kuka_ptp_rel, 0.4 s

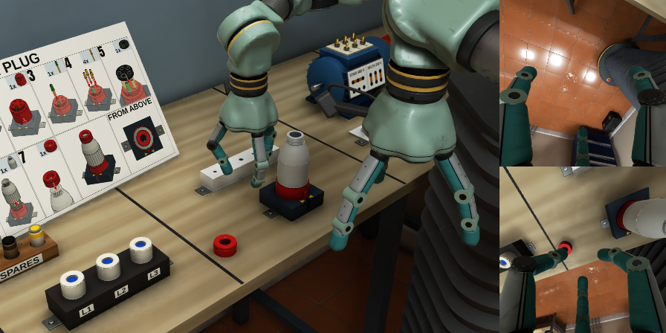R joints 86 16 -90 83 -128 107 46, 537 -46 139, -1 0 -100, -97 23 1, 53, tips 0 -35 146, 29 17 146, -30 17 146. L joints 107 62 -86 118 -120 129 -79, 402 317 305, 0 0 -100, 0 -100 0, 142, tips 0 82 147, 71 -41 147, -71 -41 147. Torso joints 439. Camera 613 891 729, -7 -85 -53, -100 7 2

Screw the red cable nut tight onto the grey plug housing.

R: PTP_REL {A1 -3.57, A2 -8.19, A3 -5.99, A4 -16.07, A5 4.95, A6 -9.88, A7 -39.17}
R: GRIP(54.2)
L: PTP_REL {A1 0.02, A2 -0.05, A3 0.03, A4 0.06, A5 0.01, A6 0.03, A7 0.09}
